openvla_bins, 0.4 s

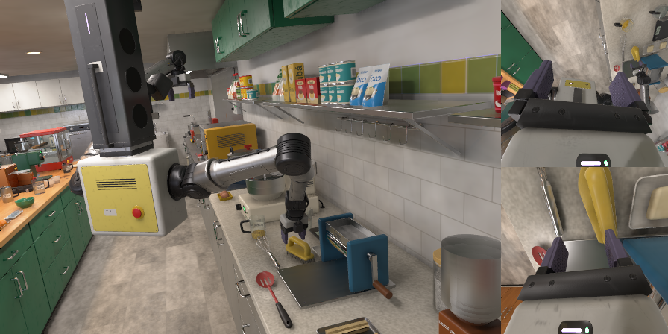R 167 272 1435, 1 87 50, 95 -17 27, 62. L -322 -327 1721, 11 97 21, 95 -4 -31, 94. Base. Camera 1588, -11 -97 -21

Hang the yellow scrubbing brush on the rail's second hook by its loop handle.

152 136 158 130 143 132 152 128 128 128 128 128 128 255 128 128 128
